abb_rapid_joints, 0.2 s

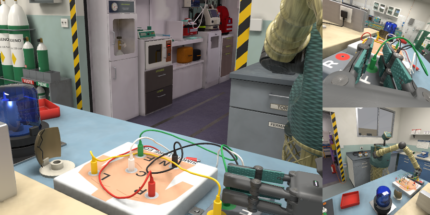R joints 122 -19 22 85 -87 -106 -33, 808 -71 82, 27 -96 3, -96 -27 -1, 22. Torso joints 526. Base. Camera 1273 105 360, -78 -55 -29, -58 82 0
MoveAbsJ [122.0,-18.7,22.1,85.5,-86.5,-105.7,-33.4], vmax, fine, tool0;
g_MoveTo 22.3;
Set_torso [525.7];
Set_base [0.0,0.0,0.0];

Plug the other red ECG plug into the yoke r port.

MoveAbsJ [125.2,-16.6,25.7,86.9,-84.1,-103.3,-34.7], vmax, fine, tool0;
